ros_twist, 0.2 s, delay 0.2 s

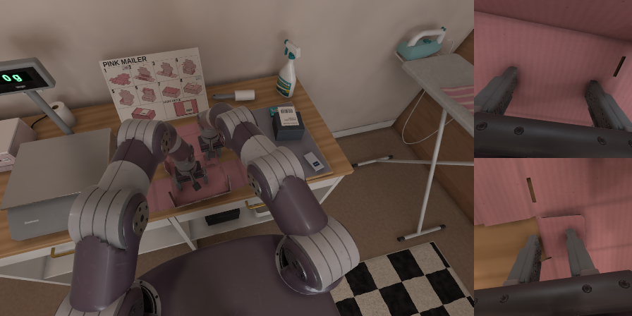R 594 -73 849, -1 -1 -100, -4 100 -1, 36. L 491 36 835, 0 0 -100, -4 100 0, 93. Base. Camera 40 -19 1675, 52 -15 -84, -27 -96 1

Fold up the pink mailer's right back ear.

right_twist: {linear: {x: 0.034, y: -0.061, z: 0.106}, angular: {x: 0.02, y: -0.03, z: 0.00}}
right_gripper: {position: 0.036}
left_twist: {linear: {x: 0.000, y: 0.000, z: 0.000}, angular: {x: 0.00, y: 0.00, z: 0.00}}
left_gripper: {position: 0.094}
cmd_vel: {linear: {x: 0.000, y: 0.000}, angular: {z: 0.00}}
